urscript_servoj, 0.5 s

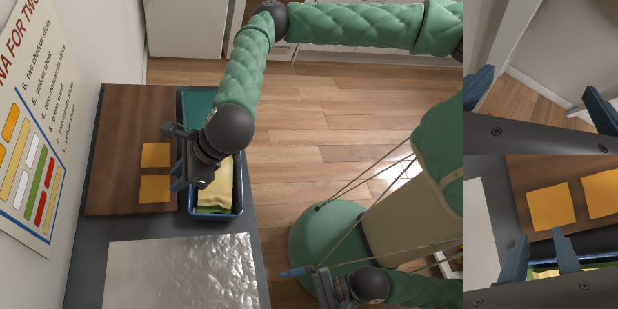R joints 73 27 -74 102 -130 91 71, 845 -5 976, 46 -1 -89, -4 -100 -1, 30. L joints -24 8 -5 132 -6 -44 -145, 560 242 735, 90 0 -44, 17 -93 34, 110. Torso joints 672. Camera 847 303 1559, -19 -52 -83, -98 13 15
servoj([1.2663, 0.4727, -1.2878, 1.7733, -2.2673, 1.5953, 1.2357]) # right
rq_move(187) # right
servoj([-0.4178, 0.1459, -0.0802, 2.3051, -0.1066, -0.7730, -2.5332]) # left
rq_move(0) # left
set_torso([0.672])

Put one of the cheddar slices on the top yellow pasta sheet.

servoj([1.2747, 0.4650, -1.2914, 1.6862, -2.2603, 1.5467, 1.1412]) # right
servoj([-0.4188, 0.1460, -0.0801, 2.3064, -0.1067, -0.7725, -2.5331]) # left
